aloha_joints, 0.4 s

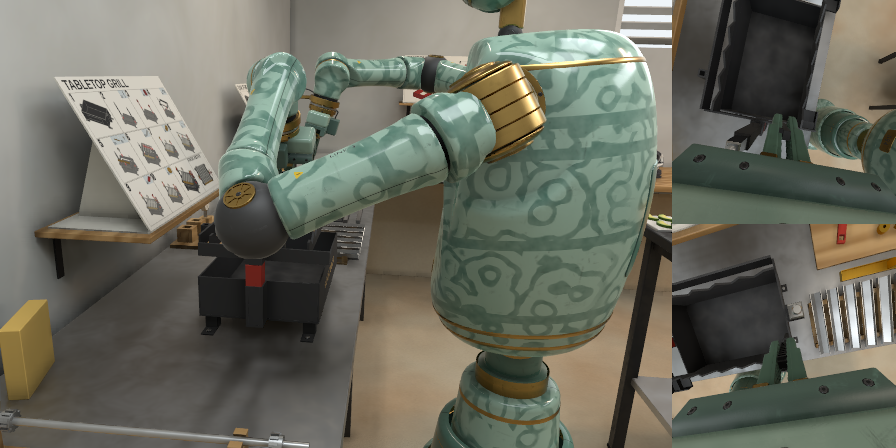R joints 111 53 -100 109 -119 93 14, 504 -241 281, 24 6 -97, 25 -97 0, 9. L joints 65 30 -47 122 119 -125 -136, 417 70 279, 12 -39 -91, -97 -25 -2, 7. Torso joints 343. Base. Camera 6 938 484, 33 -91 -27, -94 -34 3
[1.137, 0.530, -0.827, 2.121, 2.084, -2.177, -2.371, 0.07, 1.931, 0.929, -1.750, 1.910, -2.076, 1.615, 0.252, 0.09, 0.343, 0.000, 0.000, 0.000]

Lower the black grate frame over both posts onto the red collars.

[1.149, 0.525, -0.837, 2.121, 2.085, -2.183, -2.369, 0.31, 1.934, 0.926, -1.749, 1.906, -2.069, 1.625, 0.245, 0.28, 0.342, 0.000, 0.000, 0.000]
